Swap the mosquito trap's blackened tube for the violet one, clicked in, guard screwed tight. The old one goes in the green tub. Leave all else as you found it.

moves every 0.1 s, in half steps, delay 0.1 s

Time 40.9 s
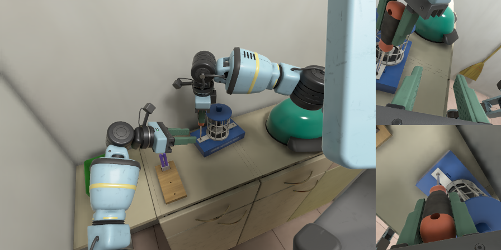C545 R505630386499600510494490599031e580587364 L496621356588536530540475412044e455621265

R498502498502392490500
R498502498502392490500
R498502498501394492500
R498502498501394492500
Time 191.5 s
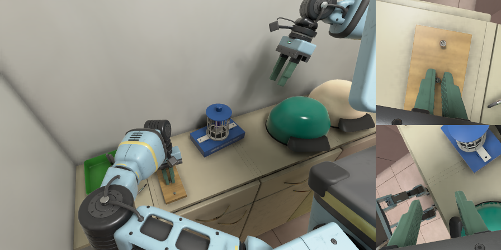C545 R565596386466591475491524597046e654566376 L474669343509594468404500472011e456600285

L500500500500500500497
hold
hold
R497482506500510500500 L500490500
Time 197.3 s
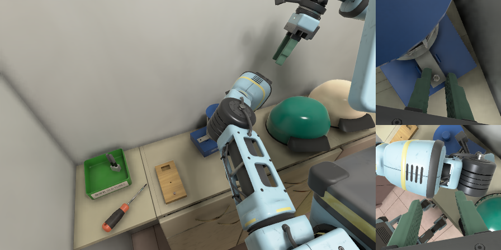C545 R563581391460591486520523595046e652557372 L542661409468594508528501596020e521592339

L514470464482540499500
L509478437472564499500
L504482416466582498500e440466482
L504486405462594498500e439468478
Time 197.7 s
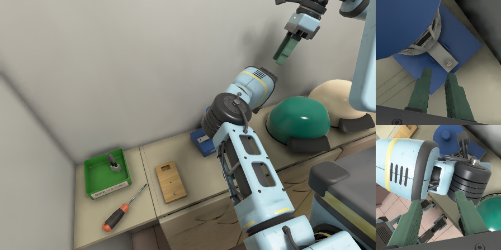C545 R563581391460591486520523595046e652557372 L545655401471595505555513582020e515586338

L498490402460596495500e439478476
L490492403461598493500e432488470
L479492407461598489500e432494468
L469494410462598487500e431498464
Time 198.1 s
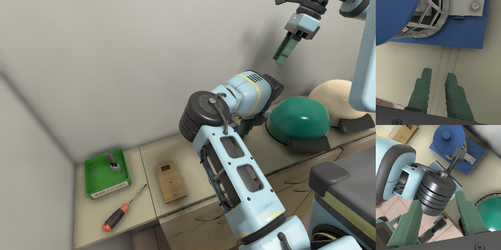C545 R563580391460591486520523595046e652557372 L544652377475597497596525509020e497581330

L457496416464598486500e426502457
L448498420466598484500e425508453
L440500421468598483500e426512447
L436500424471598481500e425514439
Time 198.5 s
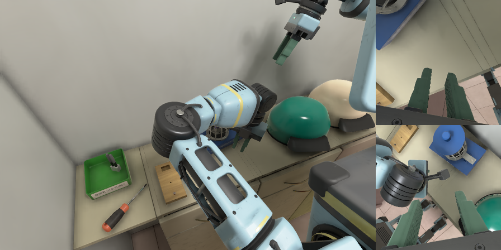C545 R563581391460591486520523595046e652557372 L536651361480597489582510444020e485581322

L433500426471600477500e430514433
L435504426471600477500
L434504436474596475500
L432506446476592474500
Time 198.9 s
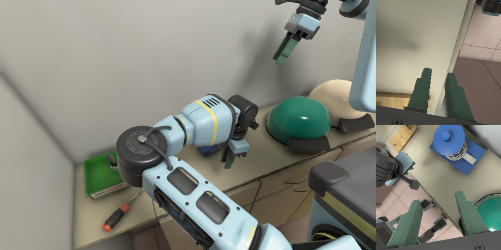C545 R563580391460591486520523595046e652557372 L520651343486597481511483402020e466586304

L432508458478588474500e456518434
L430510468480586472500e466514439
L429512476483584471500e473514445
L428516484485580471500
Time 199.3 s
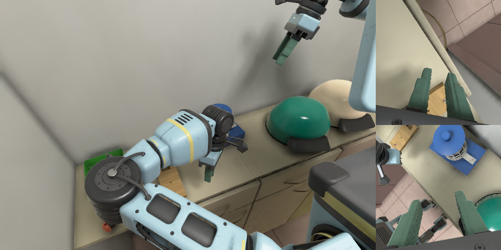C545 R563581391460591486520523595046e652557372 L504653334491596474445473421020e458590289

L427518490485578471500
L426524494487578471500
L428530496489576470500
L438540494491564472500
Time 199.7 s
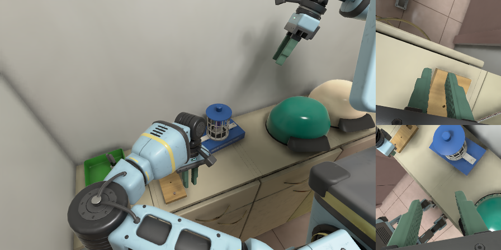C545 R563581391460591486520523595046e652557372 L488658332495594467406485469020e454595281

L450546496493552479500
L466532498496538485500
L480512499498524489500e500498500
L492500499
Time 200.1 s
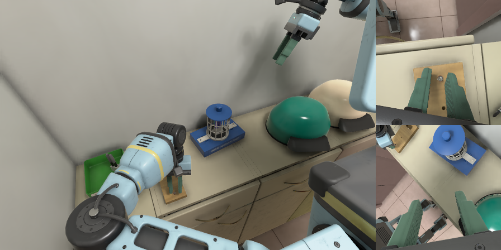C545 R563581391460591486520523595046e652557372 L478665331498593464400499504020e454597279

L498498500
L500500500500500500500
hold
hold
L500504502
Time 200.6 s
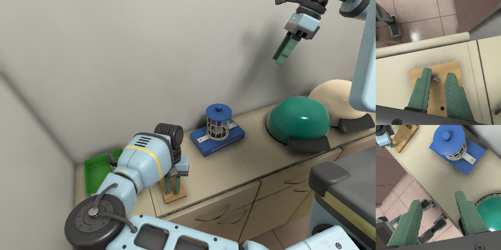C545 R563581391460591486520523595046e652557372 L478665331498593464400500507020e454597279

L500510502
L500516500
L500518500
L500514500
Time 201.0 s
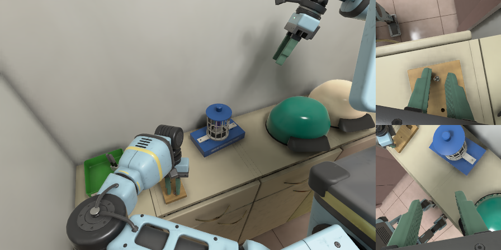C545 R563581391460591486520523595046e652557372 L477668331498593464400500506020e454598280

L500510500
hold
hold
L500500500500500500495
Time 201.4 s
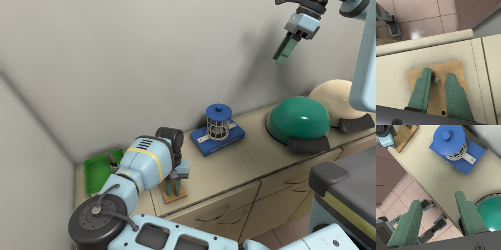C545 R563581391460591486520523595046e652557372 L477670331498593464400500506020e454599280

hold
hold
L500500500500500500495
hold
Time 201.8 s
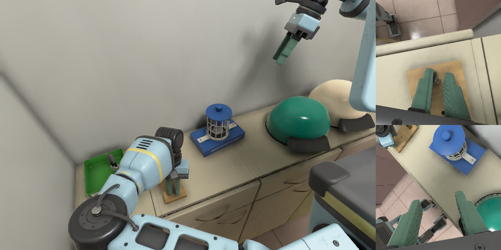C545 R563581391460591486520523595046e652557372 L477670331498593464400500506010e454599280

L500500500500500500497
hold
hold
hold
L500500500500500500497
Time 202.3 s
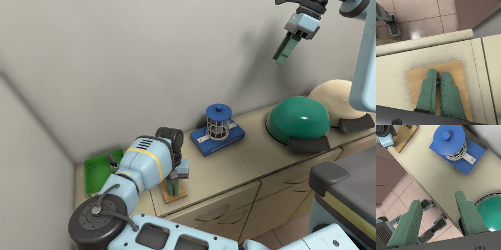C545 R563581391460591486520523595046e652557372 L477670331498593464400500506008e454599280

hold
hold
L500490500
L502478502
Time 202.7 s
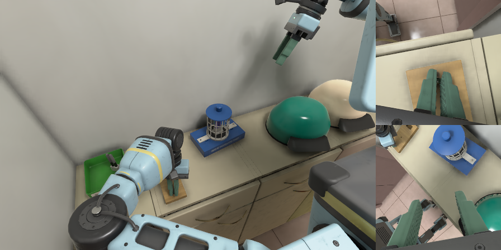C545 R563581391460591486520523595046e652557372 L477669331498593464400500506007e454599280

L503466507502494502500
L508460513503484505500
L517468533509462508500
L523478555515438509500
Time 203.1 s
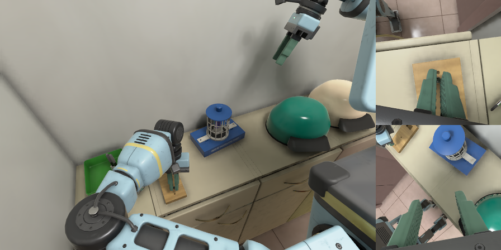C545 R563580391460591486520523595046e652557372 L479662334499594466400498497007e454597280

L529486568519422509500e509490528
L532490574519414509500e509488528
L536490577515410507500e511494530
L536490577514408502500e511498528
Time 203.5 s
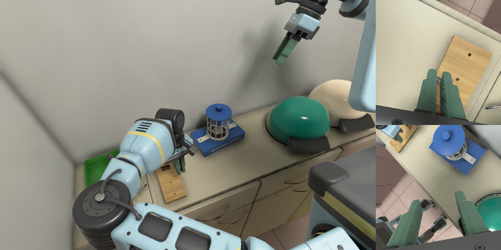C545 R563581391461591486520523595046e652557372 L486659351510598483425496434007e456595287

L533490579511406496500e512498526
L533490579509406493500
L534490577506408489500
L534490577504410487500
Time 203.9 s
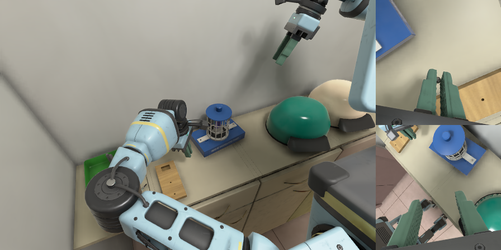C545 R563581391460591486520523595046e652557372 L493657366520598498478503402007e459594292

L534496573503416484500e515502529
L537504569501424482500e517502529
L538518561501436484500e519510532
L536530551500452486500e519518532
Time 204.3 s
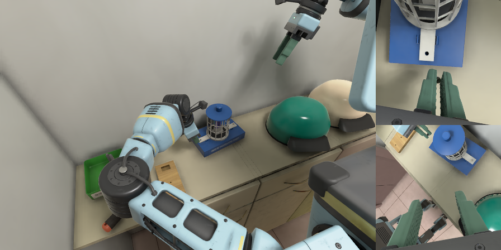C545 R563580391460591486520523595046e652557372 L502657384529595516543502410007e463596301

L525522535500468490500
R500500500 L511504518499480494500
L503496509501490496500
hold
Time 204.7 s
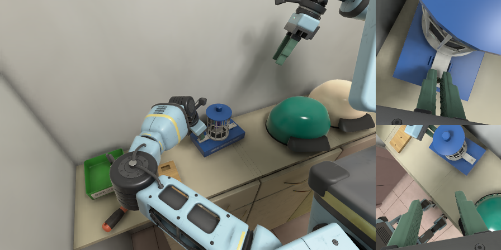C545 R563581391460591486520523595046e652557372 L506660389531593521559499419007e465598304

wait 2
L498502498
L498504498498502498500
L498506500496500497500
L500510500
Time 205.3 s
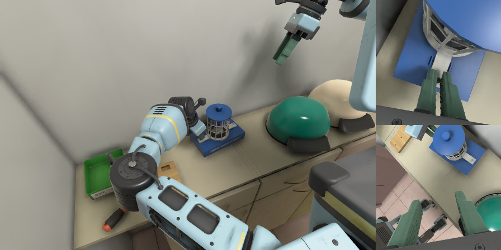C545 R563581391460591486520523595046e652557372 L505660389532593520558497419007e465599304

L500512500
L500510500
L500508500
hold
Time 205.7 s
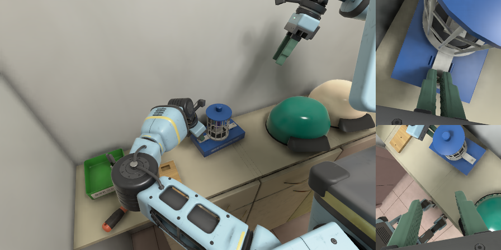C545 R563581391460591486520523595046e652557372 L505662389532593519558497419007e466600304

L500502500
hold
hold
L500502500500502500513
hold
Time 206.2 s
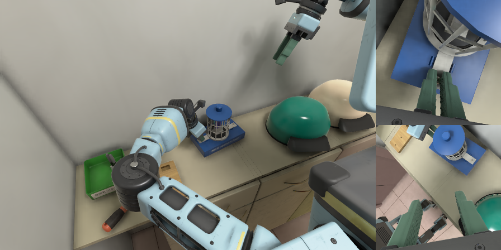C545 R563581391460591486520523595046e652557372 L505663389532593519558497419016e466600305

L500500500500500500500
hold
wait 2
L496492499
L492484497
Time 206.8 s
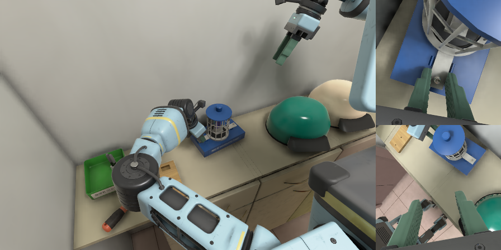C545 R563581391460591486520523595046e652557372 L505663389532593519558496419020e466600305

L489474494
L487468492
L489472494
L492484497
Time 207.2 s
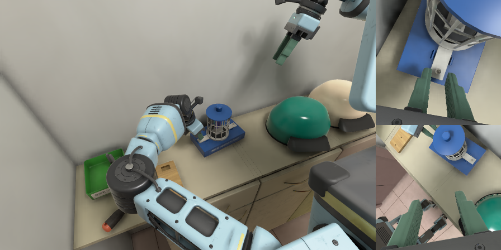C545 R563580391460591486520523595046e652557372 L502656387532593519558497419020e464597302

L496492497
hold
hold
hold
B499502505
